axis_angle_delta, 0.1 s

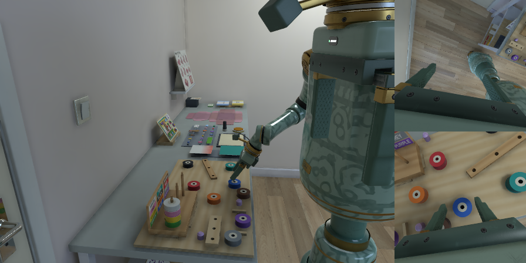R 312 -330 73, 52 -12 -85, -22 -98 0, 66. L 292 449 500, 0 0 -100, 0 -100 0, 110. Base. Camera 441 725 611, 2 -95 -31, -100 -1 -3

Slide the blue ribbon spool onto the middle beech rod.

right position: -0.1 -0.1 -0.4; rotation: -0.68 0.53 -0.50 0.1
left position: 0.0 0.0 0.0
base: 0.0 0.0 0.0
